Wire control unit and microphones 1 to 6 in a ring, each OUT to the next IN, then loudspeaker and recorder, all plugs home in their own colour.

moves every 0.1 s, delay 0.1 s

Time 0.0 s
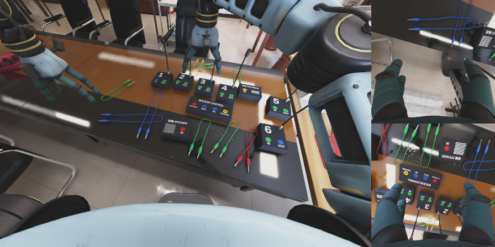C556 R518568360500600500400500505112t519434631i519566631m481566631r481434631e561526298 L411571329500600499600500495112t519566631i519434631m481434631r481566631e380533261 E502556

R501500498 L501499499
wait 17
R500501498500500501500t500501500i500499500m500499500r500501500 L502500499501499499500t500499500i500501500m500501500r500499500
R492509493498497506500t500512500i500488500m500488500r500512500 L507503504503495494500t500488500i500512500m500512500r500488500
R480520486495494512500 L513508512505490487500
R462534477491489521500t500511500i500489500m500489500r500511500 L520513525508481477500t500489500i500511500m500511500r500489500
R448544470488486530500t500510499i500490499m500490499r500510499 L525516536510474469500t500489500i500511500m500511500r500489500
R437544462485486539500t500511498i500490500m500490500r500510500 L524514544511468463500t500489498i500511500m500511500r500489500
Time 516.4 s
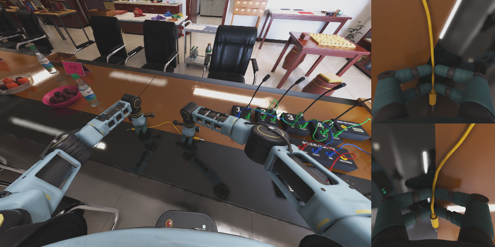C550 R508652348500600500532500595001t519492609i519509609m481509609r481491609e559577294 L439652366500600500515500401001t519508609i519491609m481491609r481509609e416586293 E504550

Rt500502499i500497498m500497498r500503498 Lt500495500i500505500m500505500r500495500
Rt500505496i500492494m500492494r500508494 Lt500495499i500505499m500501499r500499499
Rt500508493i500488490m500488491r500512491 Lt500499499i500502499m500502499r500498499
Ri500487490m500488491r500512491 Lt500496496i500506495m500507495r500493495
Lt500493494i500511492m500511492r500489492
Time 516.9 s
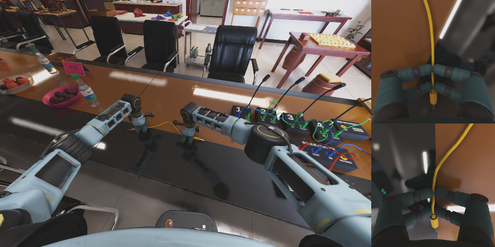C550 R508652348500600501532500595000t519493609i519509609m481508609r481492608e559577294 L439652366500600500515500401000t519506610i519493610m481492610r481508610e416586293 E504550

Lt500491493i500513489m500514489r500486489
Li500513490
Lm500513490r500487490
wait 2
Le499496502
Re498497501 Le496489505
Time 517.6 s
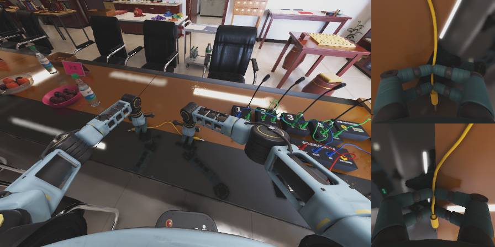C550 R508652348500600500532500595000t519493609i519509609m481508609r481492608e559577294 L439652366500600500515500401000t519505609i519493609m481493609r481507609e416586293 E504550

Le494483507
Le494480508
Le495479508
Le497479508
hold
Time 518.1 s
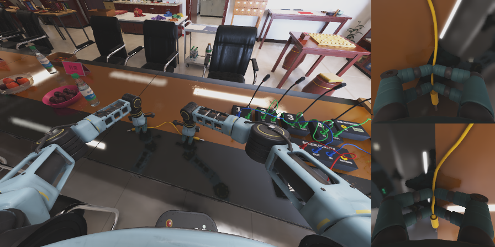C550 R508652348500600500532500595000t519493609i519509609m481508609r481492608e559576295 L439652366499600500515500401000t519505609i519493609m481493609r481507609e413580295 E504550

hold
hold
hold
hold
R499490500500500501500 L503488499500500498500
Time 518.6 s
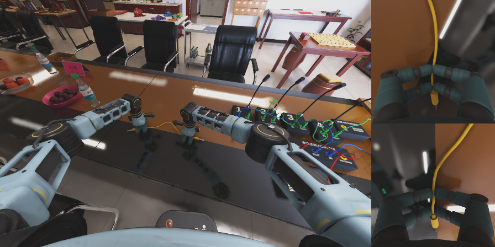C550 R508652348500600500532500595000t519493609i519509609m481508609r481492608e559576294 L439652366500600500515500401000t519505609i519493609m481493609r481507609e412576296 E504550

R497479501500501502500 L507476499501499495500
R496466505502503508500t500506495i500489493m500490493r500510493 L513465498503496487500t500493495i500511492m500511492r500489492
R496458507505505514500t500504497i500493496m500493496r500506496 L518461495504494479500i500510493m500510493r500490493e474490487
R498457510507507519500m500494496 L519463492506492472500i500511492m500511492r500489492
R501459513509508523500t500505497i500492495m500493495r500507496 L520465492507491468500t500492494i500512491m500512490r500488490
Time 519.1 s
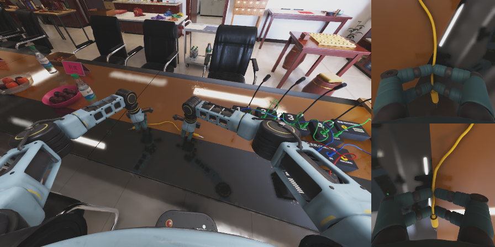C550 R507642350491600504535500594000t519492609i519509609m481508609r481492608e564574295 L443643365514599503519500402000t519505609i519493609m481492610r481508610e407574294 E504550

R504463514510509525500t500506496i500491494m500491494r500508494 L519468492509490466500i500512490m500513490r500487490
R507464514511511526500i500490493m500490493r500509493 L519469493510490465500
R511465514512512526500t500507495i500489492m500489492r500510492e547503485 L519469492511489465500
R514465515513512525500t500508494i500488491m500488491r500511491 L520469492513488465500
R516466515514513524500 L522467492514487466500
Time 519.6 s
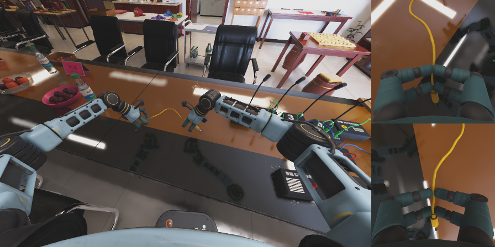C550 R508627356461590521548500588000t519492609i519509609m481508609r481492608e582574292 L452630362555582519532500405000t519505609i519493609m481493610r481507610e394574282 E504550

R518467515515513523500 L523466493515486467500
R520466514515514523500 L525464494516484469500
R523466514516515522500 L527464496516482470500
R525465512516515520500 L530464497517480472500
R527463512517516519500 L532464498518479474500
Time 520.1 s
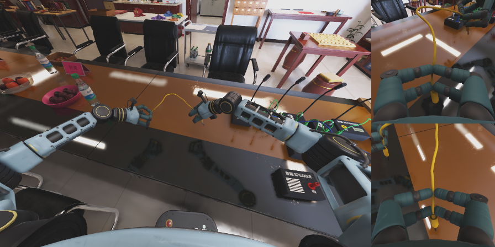C550 R515614363443567547564500577000t519492609i519508609m481508609r481492608e598576283 L462616361576546546552500414000t519505609i519493609m481493610r481507610e386575269 E504550

R530461511517516518500 L533464499519477477500
R532459510517517516500 L535463500519476479500e506513500
R535457508517518514500 L538459500519474481500e511510513
R538455507516518512500 L540456500519473484500
R540454505515519511500 L542453499516471488500
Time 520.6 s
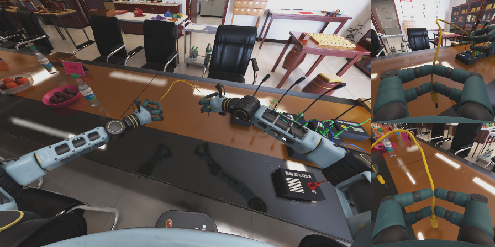C550 R527597368445541573580500560000t519492609i519508609m481508609r481492608e608579273 L475600362565509576576500435000t519505609i519493609m481493610r481507610e386579266 E504550

R542453503514519509500 L542451499513470492500
R541455501512519507500 L541450499509471495500
R539458500510517505500 L539453498506474497500
R533464499508515503500e506501490 L533459498503478499500
R527471498506512502500 L526465498501482499500
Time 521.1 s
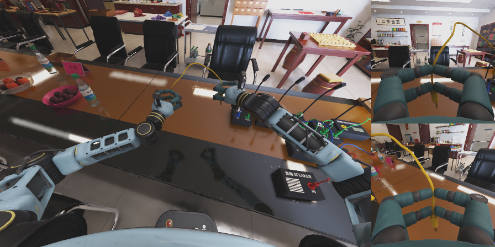C550 R543579370461523589592501539000t519493609i519508609m481508609r481492608e612583264 L491581363532490594595500468000t519505609i519493609m481493610r481507610e400588280 E504550

R519479498504509501500 L518474499501487500500t500493495i500511492m500511492r500489492
R512486498t500506496i500491494m500492494r500508494 L512482498501491500500t500495497i500507495m500508495r500492495
R507492499501504500500t500504498i500494497m500494497r500505497 Lt500496497m500507495r500494495
R503495499501502500500 Li500506496
Ri500494496 L500498499
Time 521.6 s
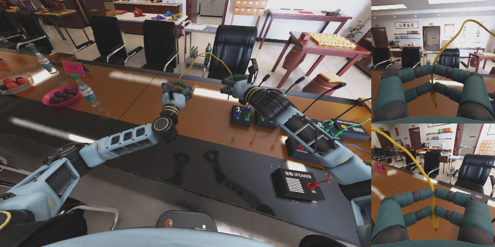C550 R549572369471518594595500530000t519492609i519509609m481508609r481492609e614583262 L497572362518490598598500482000t519506609i519493610m481492610r481507610e414592288 E504550

Rm500494496 Lr500493495
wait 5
R498500499 L498500500
hold
hold
hold
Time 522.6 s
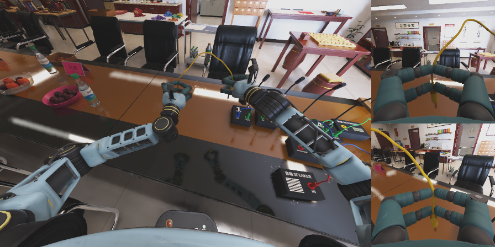C550 R549572369471518594596500529000t519492609i519509609m481508609r481492609e613583262 L497572363517489598599500483000t519506609i519493610m481492610r481508610e415592288 E504550

hold
hold
B500496499
B500490498
B499483497
B499475495
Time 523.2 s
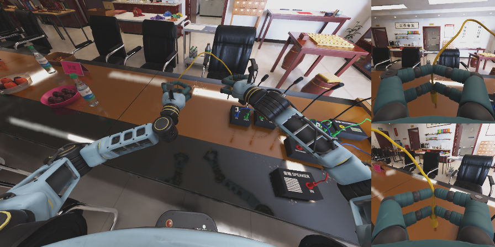C550 R550572369471518594596500529000t519492609i519509609m481508609r481492609e613583262 L497572363517489598598500483000t519506609i519493610m481492610r481508610e415592288 E504550

R503499498 L503498498500500500500 B498468494
B498462492
B498456491
B498451490
L501500499 B497446490
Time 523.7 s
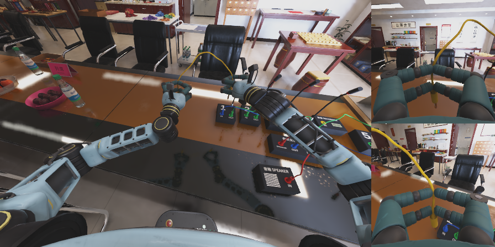C550 R550572369471518594596500529000t519492609i519509609m481508609r481492609e611583262 L497572363517489598598500483000t519506609i519493610m481492610r481508610e412592288 E504550

B497442489
B497438488
B496435487
B496432486
B496431486
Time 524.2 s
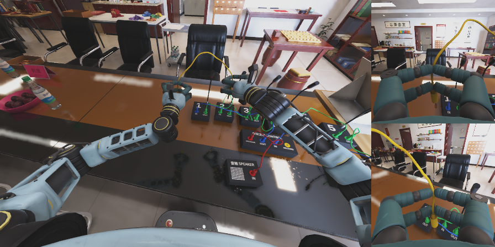C550 R549572369471518594596500529000t519492609i519509609m481508609r481492609e610583262 L497572362517490598598500483000t519506609i519493610m481492610r481508610e411592288 E504550

B496431486
B496431486
B496432486
B497433487
B497436488
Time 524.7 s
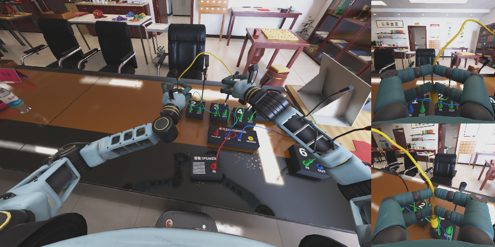C550 R549572369471518594596500529000t519492609i519509609m481508609r481492609e609583262 L496572362517490598598500483000t519506609i519493610m481492610r481508610e410592288 E504550

B497439488
B497443488
B497447489
B497452491
B498458492
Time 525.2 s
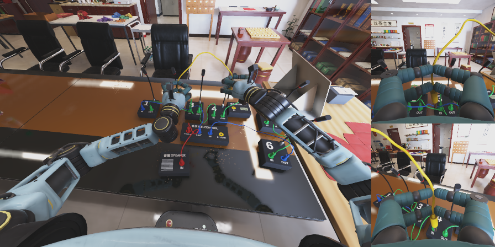C550 R549572369471518594596500529000t519492609i519509609m481508609r481492609e610583262 L496572363517490598599500483000t519506609i519493610m481492610r481508610e411592288 E504550

B498464493
B499470494
B499477496
B499485497
B499492498
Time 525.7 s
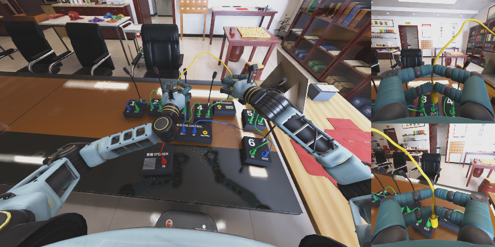C550 R549572369471518594596500529000t519492609i519509609m481508609r481492609e611583262 L496572363517490598599500483000t519506609i519493610m481492610r481508610e413592288 E504550

hold
hold
hold
hold
hold
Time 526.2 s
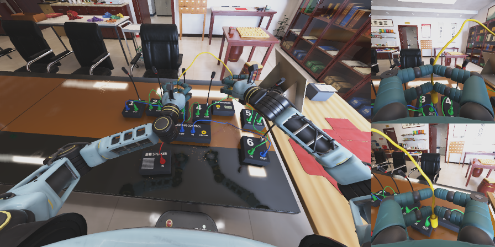C550 R549572369471518594596500529000t519492609i519509609m481508609r481492609e614583262 L497572363517490598598500483000t519506609i519493610m481492610r481508610e415592288 E504550

hold
hold
hold
R506504506501505500500 L506501496499500500500
R513509514502511500500 L515504492498499500500
R519518526503514501500 L529508486497498500500
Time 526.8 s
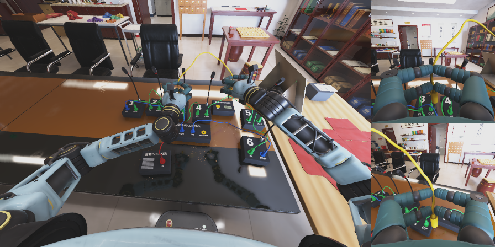C550 R550573370473517595596500527000t519492609i519509609m481508609r481492609e613583262 L497573362517490598599500483000t519506609i519493610m481492610r481508610e415592288 E504550

R523525538503515501500t500504497i500493495r500506496 L540511481497498500500
R524530548504513501500t500505496i500492494m500493494r500507495e470520518 L549515479497497501500
R525532555504511500500t500506496i500491494m500491494r500509494 L553519480497497501500
R522530558504508500500t500506495i500490493m500490493r500510493 L553523484497496501500e556510503
R518526558503506500500t500507495i500489492m500489492r500511492 L549526489497496500500e554507500
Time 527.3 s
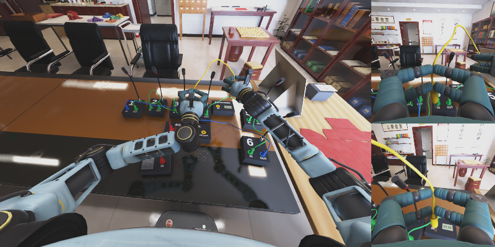C550 R560583388490513599599500510000t519492609i519509609m481508609r481492609e604591267 L514578356513494599599500487000t519506609i519493610m481492610r481508610e430598290 E504550

R512523553502503500500t500508494i500488491m500488491r500512491 L541529496496495500500i500507495e548505498
R505523545501500500500 L531531501495495500500t500495496i500508494m500509494r500491494e540504496
R498526532500497500500 L520533502495495500500t500494495i500509493m500510492r500490493e528504494
R492529520500495500500 L510533501496496500500t500493495i500510492m500511492r500489492
R487533508500495499500 L501533498496497500500t500493494i500511491m500512491r500488491
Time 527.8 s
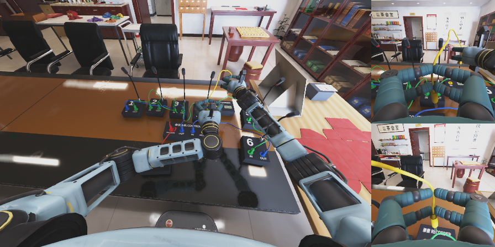C550 R564593406491511599600501509000t519493609i519508609m481508609r481492609e591591277 L528591355506500600600500494000t519505609i519493609m481492610r481507610e448600288 E504550

R485536500500495500500 L495534495496497500500t500495496i500508494m500509494r500492494
R487536494t500506496i500491494m500492494r500508494 L492531493497498502500t500496497i500506496m500507495r500493495
R491535490500497501500t500504497i500494496m500494496r500505496 L491529492498498503500
R495529490500499502500 L492524493499498504500
R498523491 L493519493500498504500e497503497
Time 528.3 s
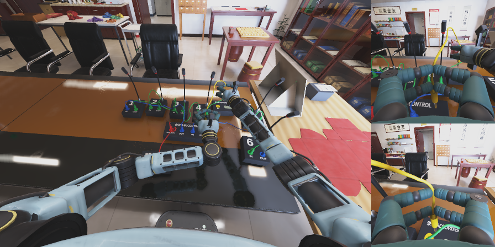C550 R560607406486510598599501514000t519492609i519509609m481508609r481492609e584596278 L526603353502504600600502498000t519506609i519493609m481492610r481507610e450604285 E504550

R498517493 L495514495
R498512495500500501500 L496509496
L498505498500500501500
L499502498
hold
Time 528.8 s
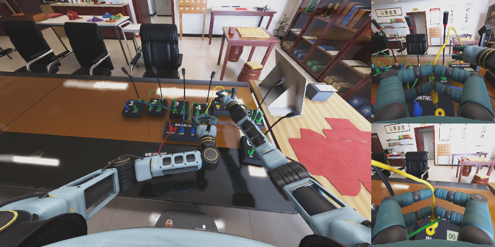C550 R559613404485510598599503514000t519492609i519509609m481508609r481492609e581600275 L525608352501504600600505499000t519506609i519493609m481492610r481507610e449605284 E504550

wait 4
R496500500499499500500
R493500501
R491502501
R491503501499500500500
R494504502
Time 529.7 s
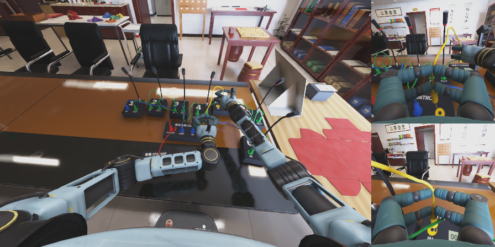C550 R558614405485511598599503515000t519492609i519509609m481508609r481492609e580599276 L525609351501504600600505499000t519506609i519493609m481492610r481507610e449605284 E504550

R496505502
R498506502
R498505502
R498505502
R498504501
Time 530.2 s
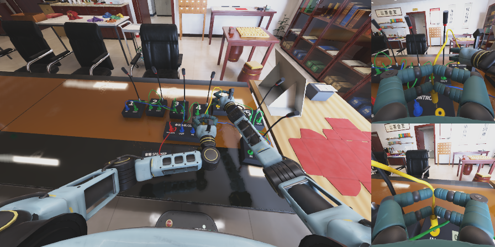C550 R556616406485512598599503515000t519492609i519509609m481508609r481492609e577599277 L525609351501504600600505499000t519506609i519493609m481492610r481507610e449605284 E504550

R499505500
R499505499
hold
hold
hold
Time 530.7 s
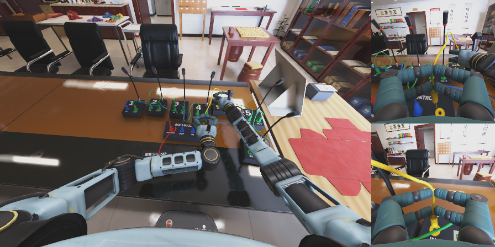C550 R556619407485512598599503515000t519492609i519509609m481508609r481492609e575600278 L525609351501504600600505499000t519506609i519493609m481492610r481507610e449605284 E504550

hold
R501504499
R501510500
R501514501
R501516501
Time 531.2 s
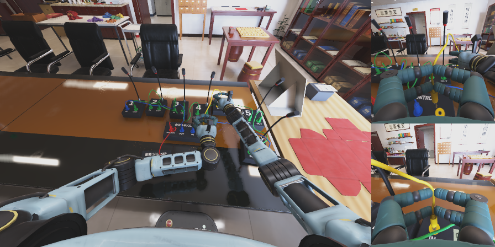C550 R556621407485511598599503515000t519492609i519509609m481508609r481492609e574600278 L525609351501504600600505499000t519506609i519493609m481492610r481507610e449605284 E504550

R500517500i500493496r500506496
R500518499t500505497i500492495m500493495r500508496
R500517498t500506496i500491494m500492494r500509495
R501516498t500507495i500490492m500491493r500509493
R501515497i500489491m500490492r500510492
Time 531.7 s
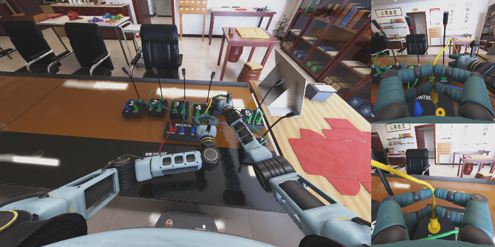C550 R556625408485511598599503515000t519492609i519509609m481507609r481493609e570599281 L525609352501503600600505499000t519506609i519493610m481492610r481507610e449605284 E504550

Rt500508494i500488491m500489491r500511491
hold
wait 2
R501507496
R501508496
hold
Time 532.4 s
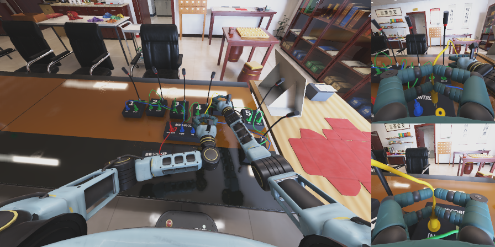C550 R556626409485511598599503515000t519493609i519508609m481507609r481494609e568598281 L525609352501504600600505499000t519506609i519493610m481492610r481507610e449605284 E504550

R502507496
R502503496
R502499496r500509492
R502498495t500503496i500493494m500495494r500504495
Rt500494499i500503498m500505499r500494499
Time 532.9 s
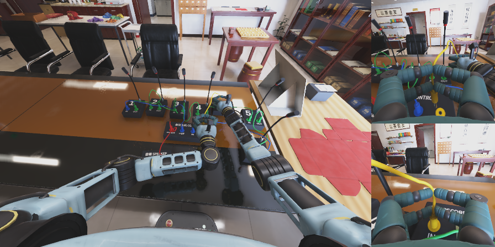C550 R556626408485512598599503515000t519493609i519508609m481506609r481494608e569598281 L525609352501504600600505499000t519506609i519493610m481492610r481507610e449605284 E504550

R501499495t500488500i500511500m500513500r500487500
Rt500488501i500513501m500514501r500487501
Rt500491501m500512501r500488501
Rt500497500i500505500m500505500r500495500
Ri500501500m500501500
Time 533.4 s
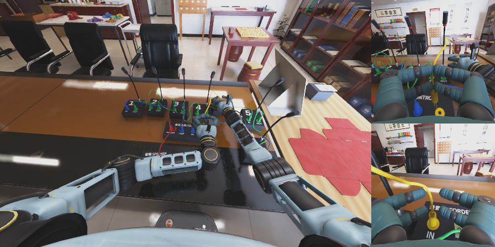C550 R557626407485512598599503515023t519480609i519519609m481519609r481481609e569599279 L525608351501504600600505499000t519506609i519493610m481492610r481507610e449605284 E504550

hold
Rr500501500
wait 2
R502495495
R505491489501501500500
R509486483501501499500
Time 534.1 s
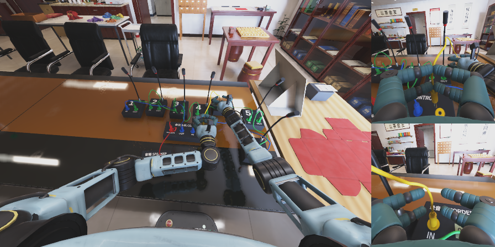C550 R557626407485512598599503515024t519480609i519520609m481520609r481480609e570599279 L525609351501504600600505499000t519506609i519493610m481492610r481507610e449605284 E504550

R513482478501502499500
R516475477500502498500
R519470477500503498500e542501480
R519465477499503498500e545494483 L499501499
R517463477e543490484 L500503499
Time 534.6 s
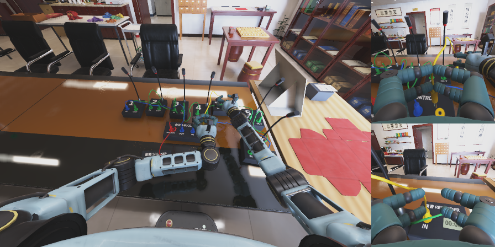C550 R562619400488512599599501512024t519480609i519520609m481520609r481480609e581604270 L525608351501504600600505499000t519506609i519493610m481492610r481507610e449605284 E504550

R513465475499503499500e537490484 L501506498
R510470473e531492482 L501508498
R506476471499502499500 L501509497501500500500
R505481471499502500500 L501510497
R503486475499501500500 L501508498
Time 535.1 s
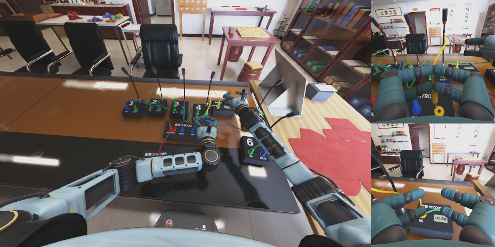C550 R568606390492513599600500508024t519480609i519520609m481520609r481480609e596601263 L525611351501503600600505499000t519506609i519493610m481492610r481507610e449605283 E504550

R501490481 L500506498
R500494488
hold
L499500499
hold
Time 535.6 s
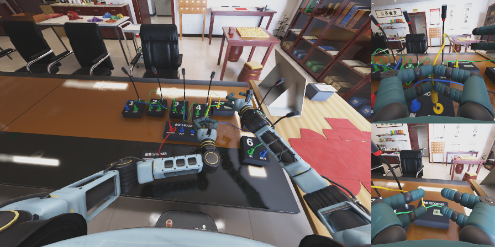C550 R569603383493515599600500507024t519480609i519520609m481520609r481480609e601601258 L526613351501503600600505499000t519506609i519493610m481492610r481507610e450606282 E504550

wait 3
L502501499
L505503499
L505504500
L503505501
L500506502
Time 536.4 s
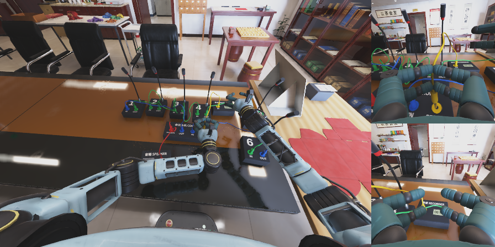C550 R569603383493514599600500507024t519480609i519520609m481520609r481480609e601601258 L527614351501503600600506499000t519506609i519493610m481492610r481507610e452606282 E504550

L499506503
L499506503
L499506502
L499506500
L499506499
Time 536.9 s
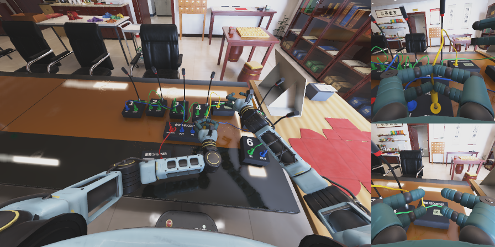C550 R569603383493514599600500507024t519480609i519520609m481520609r481480609e601601258 L528617352501503600600506499000t519506609i519493610m481492610r481507610e453606282 E504550

hold
hold
hold
hold
L499505499
L500510499
